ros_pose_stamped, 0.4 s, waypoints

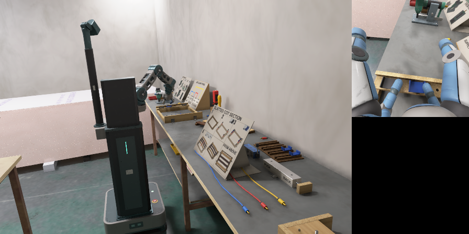R 640 -438 119, 80 5 -60, -33 -80 -50, 157, tips 0 -118 142, 93 0 158, 0 57 157, -40 0 158. Base. Camera -1872 -20 597, 95 -19 -25, -22 -97 -7
pose: {position: {x: 0.6396, y: -0.4376, z: 0.1191}, orientation: {x: -0.853, y: 0.271, z: -0.416, w: 0.162}}
gripper: {position: 0.1566}
thumb: {thumb_x: 0.0000, thumb_y: -0.1184, thumb_z: 0.1421}
index: {index_x: 0.0932, index_y: 0.0000, index_z: 0.1576}
middle: {middle_x: 0.0000, middle_y: 0.0572, middle_z: 0.1571}
ring: {ring_x: -0.0403, ring_y: 0.0000, ring_z: 0.1577}
base: {forward: 0.0000, left: 0.0000, turn_left: 0.000}

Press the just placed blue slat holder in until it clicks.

pose: {position: {x: 0.6412, y: -0.4189, z: 0.0962}, orientation: {x: -0.853, y: 0.297, z: -0.403, w: 0.149}}
gripper: {position: 0.1571}
thumb: {thumb_x: 0.0000, thumb_y: -0.1181, thumb_z: 0.1426}
index: {index_x: 0.0931, index_y: 0.0000, index_z: 0.1576}
middle: {middle_x: 0.0000, middle_y: 0.0575, middle_z: 0.1569}
ring: {ring_x: -0.0409, ring_y: 0.0000, ring_z: 0.1578}
base: {forward: 0.0000, left: 0.0000, turn_left: 0.001}
